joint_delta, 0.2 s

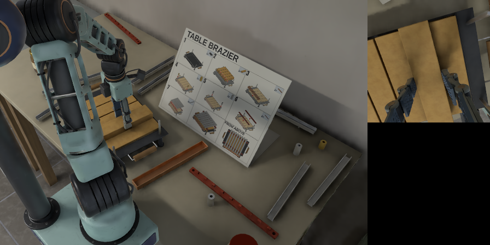R joints -74 23 -32 119 18 42 42, 313 297 104, 0 0 -100, -19 -98 0, 53. Torso joints 416. Base. Camera -159 -428 963, 51 47 -72, 68 -73 1

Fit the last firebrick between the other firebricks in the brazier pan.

R503502503501503496497488 B500500500
